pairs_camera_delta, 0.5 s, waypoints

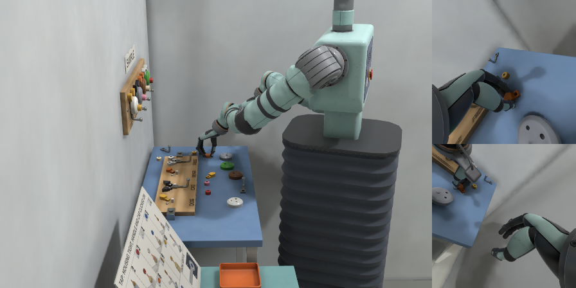R 129 -89 2135, 1 93 37, -95 -11 31, 31, tips 12 17 104, 20 61 105, 5 61 105. L -32 38 2031, 1 93 36, 97 7 -22, 16, tips 12 -24 106, 20 -53 105, 6 -53 105. Base. Camera 1639, -1 -93 -37

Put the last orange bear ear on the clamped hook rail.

R: position x=+0 y=+0 z=+0 grip=+1 thumb thumb_x=+0 thumb_y=-1 thumb_z=+0 index index_x=+0 index_y=+0 index_z=+0 middle middle_x=+0 middle_y=+0 middle_z=+0 | L: position x=-36 y=-38 z=-71 rotation rx=+0.1 ry=+6.6 rz=+2.6 grip=-15 thumb thumb_x=+1 thumb_y=-10 thumb_z=-2 index index_x=+0 index_y=+2 index_z=-1 middle middle_x=+0 middle_y=+4 middle_z=-1 | base forward=+0 left=+0 turn_left=+0.0
